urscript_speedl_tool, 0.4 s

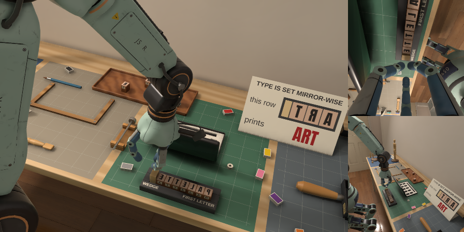R -5 607 553, -8 100 2, -66 -4 -75, 24, tips 0 -12 147, 10 6 147, -31 18 147. Base. Camera 694, 5 64 76, 100 -7 0

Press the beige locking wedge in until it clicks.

speedl(in_tool([0.000, 0.000, 0.000, 0.00, 0.00, 0.00]), a=5)
rq_move(178)
set_thumb([0.000, -0.038, 0.000])
set_index([0.033, 0.019, 0.001])
set_middle([0.000, 0.000, 0.000])
set_base([0.000, 0.000, 0.000])
